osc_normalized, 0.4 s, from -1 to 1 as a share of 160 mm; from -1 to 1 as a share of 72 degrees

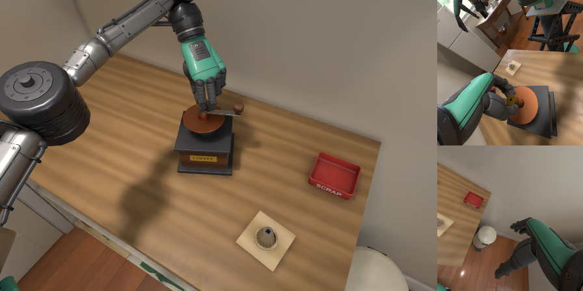R 441 -171 1131, 0 0 -100, 100 0 0, 96, tips 15 -12 123, 21 106 124, 4 106 125, -13 107 122, -28 104 102. L 566 368 1020, 0 0 -100, 30 95 0, 23, tips 15 -27 125, 24 -65 126, 7 -66 126, -10 -40 66, -22 -40 59. Base. Camera 270 3 1429, 43 46 -78, 70 -71 -3

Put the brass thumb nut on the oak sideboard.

[0.000, 0.000, 0.000, 0.000, 0.000, 0.000, -1.00, 0.000, 0.000, 0.000, 0.000, 0.000, 0.000, 0.000, 0.000, 0.000, 0.000, 0.000, 0.000, 0.000, 0.000, 0.000, -0.003, 0.006, -0.004, 0.003, -0.004, 0.377, 0.90, 0.010, -0.111, -0.042, -0.011, 0.056, -0.024, -0.007, 0.071, -0.023, 0.000, -0.001, -0.014, 0.004, 0.001, -0.016, 0.000, 0.000, 0.000]
